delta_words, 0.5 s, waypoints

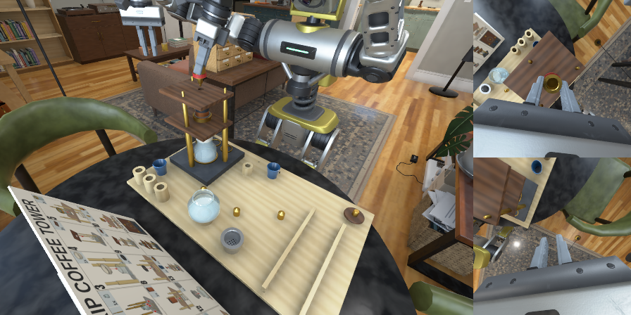R -267 192 747, 0 100 0, -100 0 -3, 17. L -92 193 617, -33 94 5, 14 0 99, 33. Base. Camera 1296, 2 64 77, 100 -4 0

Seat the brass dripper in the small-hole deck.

R right 0 tipaway 0 L right 1 down 5 tipaway 0 close 10 B500500500
